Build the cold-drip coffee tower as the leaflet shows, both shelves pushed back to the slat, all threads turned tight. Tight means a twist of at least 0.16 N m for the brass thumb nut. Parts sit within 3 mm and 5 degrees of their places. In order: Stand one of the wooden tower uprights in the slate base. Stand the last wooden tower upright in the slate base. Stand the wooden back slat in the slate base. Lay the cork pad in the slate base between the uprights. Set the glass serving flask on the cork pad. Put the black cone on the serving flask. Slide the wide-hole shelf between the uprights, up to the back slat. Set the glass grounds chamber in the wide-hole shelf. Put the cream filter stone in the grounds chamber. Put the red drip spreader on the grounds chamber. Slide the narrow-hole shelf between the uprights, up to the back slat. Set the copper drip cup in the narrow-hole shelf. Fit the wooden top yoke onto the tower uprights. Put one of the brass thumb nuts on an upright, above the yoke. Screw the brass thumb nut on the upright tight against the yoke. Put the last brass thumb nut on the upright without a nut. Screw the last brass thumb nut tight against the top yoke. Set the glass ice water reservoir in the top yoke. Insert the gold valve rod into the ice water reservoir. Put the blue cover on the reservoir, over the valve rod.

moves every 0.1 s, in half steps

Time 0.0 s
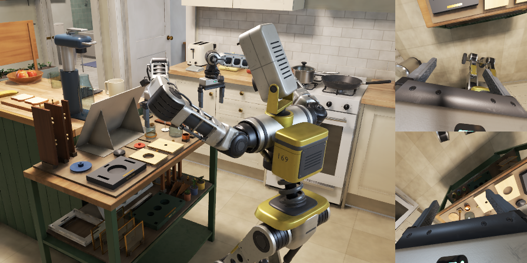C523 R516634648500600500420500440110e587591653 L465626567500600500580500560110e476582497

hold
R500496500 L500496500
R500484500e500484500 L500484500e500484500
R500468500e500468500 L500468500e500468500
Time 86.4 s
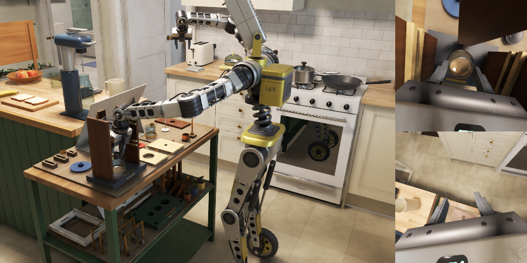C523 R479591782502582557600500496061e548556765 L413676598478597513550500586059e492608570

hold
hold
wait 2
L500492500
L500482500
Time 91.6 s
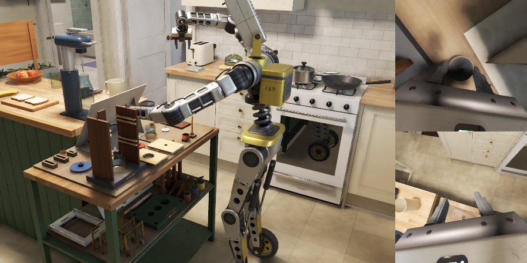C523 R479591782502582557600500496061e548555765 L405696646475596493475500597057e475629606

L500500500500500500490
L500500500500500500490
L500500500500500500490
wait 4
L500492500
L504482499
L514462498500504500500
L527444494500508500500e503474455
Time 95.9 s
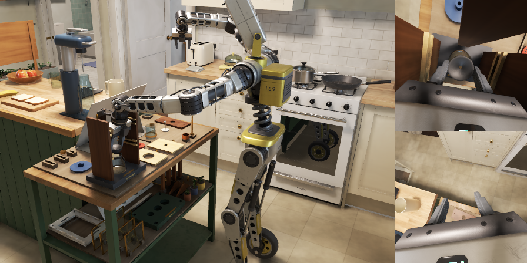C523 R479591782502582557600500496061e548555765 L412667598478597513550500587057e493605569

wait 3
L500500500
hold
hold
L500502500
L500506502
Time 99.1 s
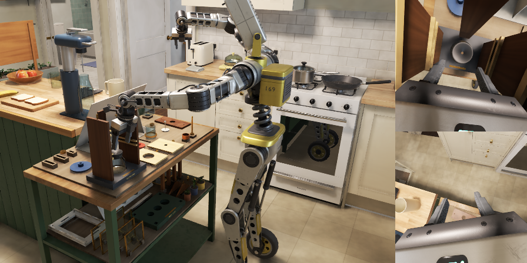C523 R479592782502582557600500496061e548555765 L420661594477596513550500587073e502598562

L596486479499488496500e578446464
L593490512499480496500e563462476
L585496554497470494500
L579502581497462490500
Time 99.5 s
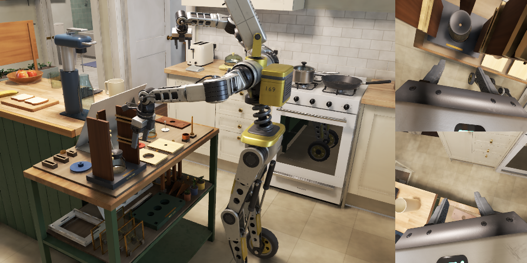C523 R479591782502582557600500496061e548556765 L439658592478597510540500592073e515589556

L569504597498460488500
L560508600499460490500
L536518604499460492500
L509528602501464492500
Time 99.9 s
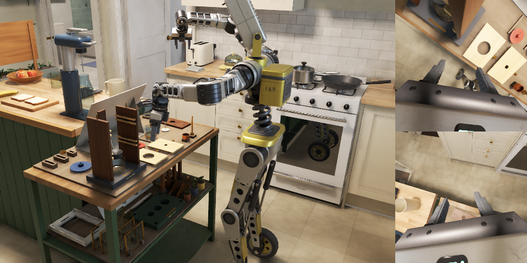C523 R479591782502582557600500496061e548555765 L453660613482598502512501599073e507594559

L484536593501470494500
L470538581501474496500
L475530560500482498500
L483518537500490498500
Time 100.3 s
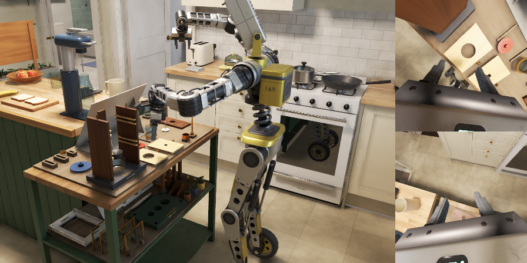C523 R479592782502582557600500496061e548555765 L449667633487599498490500599073e491608570

L492508515
L497502505
hold
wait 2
B500500505
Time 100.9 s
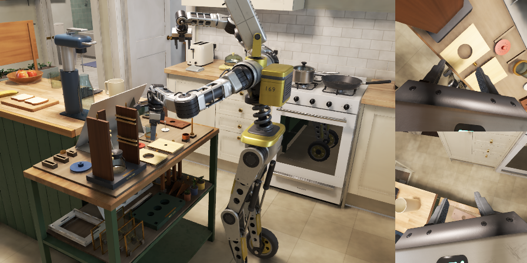C523 R479591782502582557600500496061e548555765 L448668635487599498488500599073e489610572

B500500518
L500500498 B500500536
R497500496 B500500552
L501500496 B500500561
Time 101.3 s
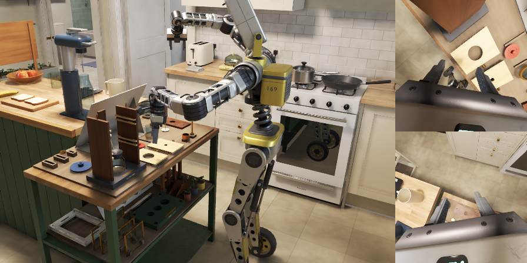C523 R471592775498582557600500503061e539556762 L451668626487599497481500598073e499610564

B500500563
R500500500 B500500558
R500500500 B500500546
B500500529
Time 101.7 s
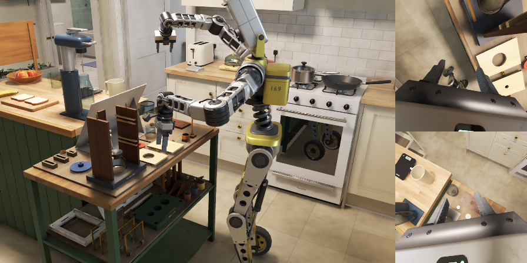C523 R453592752487582556598500522061e524556754 L462668602488599495463500593073e518609552

R500500502 L498500502
R503500506 L499500504
hold
hold
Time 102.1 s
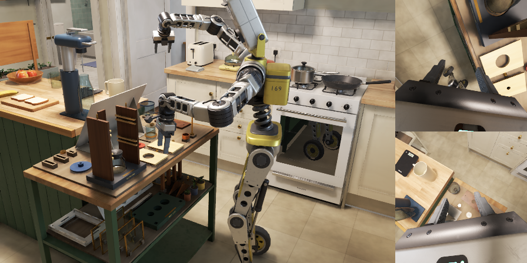C523 R452592751486582555597500524061e523555753 L463668600488599495461500592073e520610552

hold
hold
hold
L498502512500496500500
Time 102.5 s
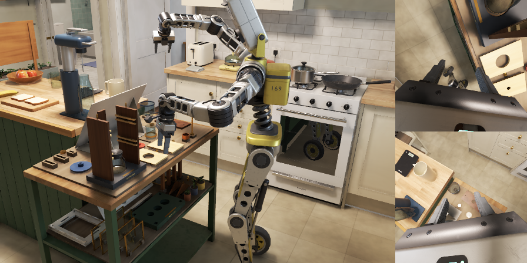C523 R452591751486582555597500524061e523555753 L463668600488599495461500592073e520610552

L492506529502490498500
L486512557501480496500
L480516582503470493500
L475522603503462493500
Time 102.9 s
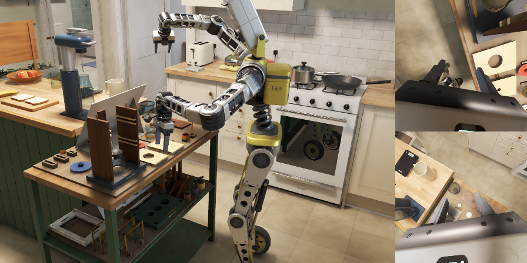C523 R452591751486582555597500524061e523555753 L460671611492600495449500586073e511616559

L473524615505458493486
L472524622505456495500
L471524620505456495469
L474528607505460495500e453528590
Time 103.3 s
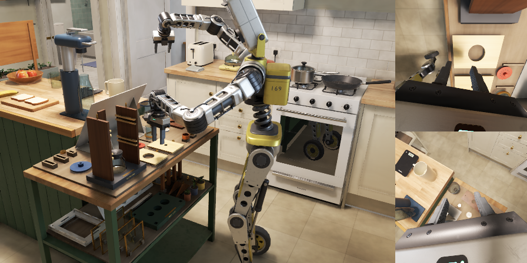C523 R452591751486582555597500524061e523555753 L454676636498600496424501566037e496627579

L479532590508468497500
L485536563506478499500
L492538538502486500500
L496532517
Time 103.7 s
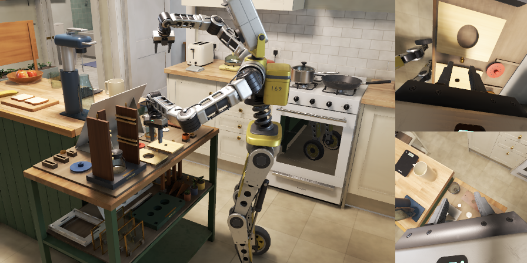C523 R452592751486582555597500524061e523556753 L451682650500600499414501552037e491631592

L499522504
L500510498502500502500
hold
hold
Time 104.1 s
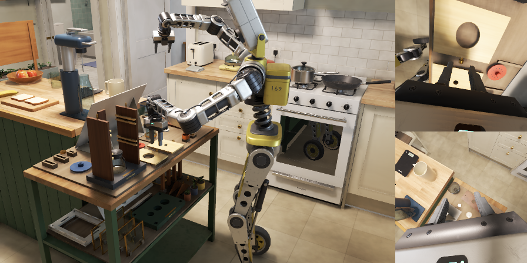C523 R452591751486582555597500524061e523556753 L450686651500600500413500550037e492632592

hold
hold
L500508502
L500516502
L501528504
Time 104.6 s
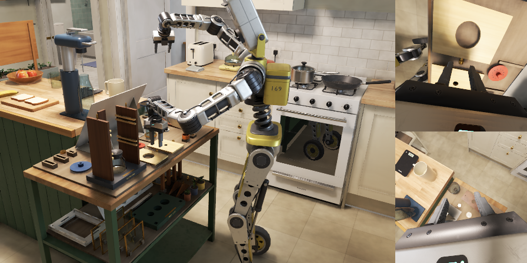C523 R452591751486582555597500524061e523556753 L451688651500600500413500550037e492633592

L501536504
L500540502
L500536498
L497528496
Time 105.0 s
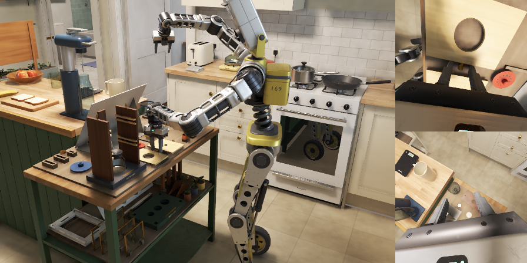C523 R452591751486582555597500524061e523556753 L451696651500600500413500550037e493636594

L497518494
L497508494
L497504494
hold
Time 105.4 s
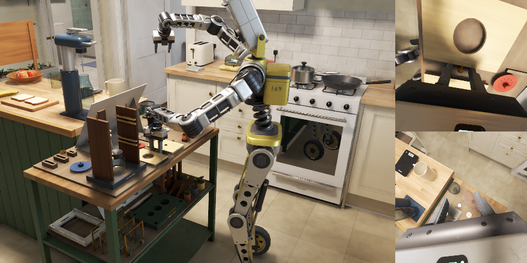C523 R452591751486582555597500524061e523556753 L450698651500600500413500550037e494637593

hold
hold
L500500500500500500463
hold
hold
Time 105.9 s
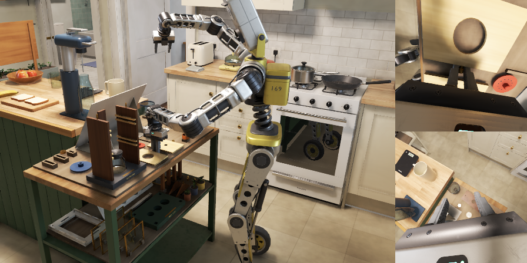C523 R452591751486582555597500524061e523556753 L450698651500600500413500550013e494637593

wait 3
L500496500
L500488500
L500474500498500500500
L502464500496500501500
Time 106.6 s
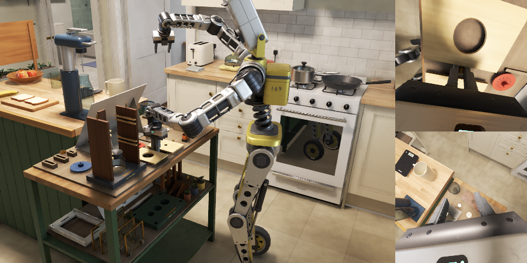C523 R452591751486582555597500524061e523556753 L450696650500600500413500550013e493636593

L512454500496506503500
L528448500496512503500e497478480
L558446497496522503500e503478467
L585448499498532500500
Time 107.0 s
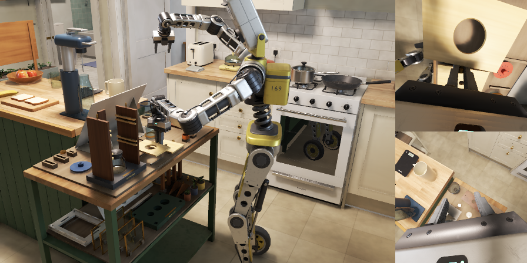C523 R452591751486582555597500524061e523555753 L454686651498600498417499555013e493632589

L607452500498542498500
L615454497500546498500
L605458486500548498500
L585462471500548498500
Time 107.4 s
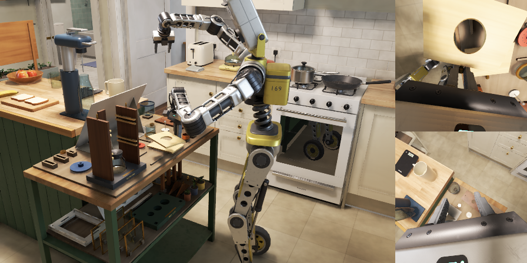C523 R452592751486582555597500524061e523555753 L479675649496600498441499581013e496630581

L546470444500548498500
L508478418500548498500
L476486396500548498500
L460490385500548500500
